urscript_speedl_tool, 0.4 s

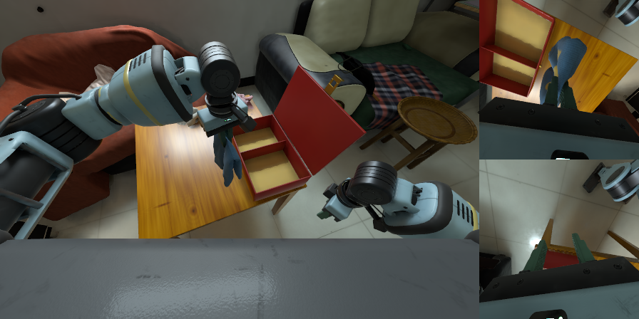R 279 521 137, -1 100 0, -70 -1 -71, 50. L -39 370 293, 0 100 0, -87 0 -49, 7. Base. Head 0 58. Camera 1217, 0 85 53, 100 0 0

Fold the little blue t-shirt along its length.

speedl(in_tool([0.000, 0.000, 0.000, 0.00, 0.00, 0.00]), a=5) # right
rq_move(139) # right
speedl(in_tool([0.000, 0.000, 0.000, 0.00, 0.00, 0.00]), a=5) # left
rq_move(238) # left
set_base([0.101, -0.134, -0.327])
set_head([0.00, 0.00])
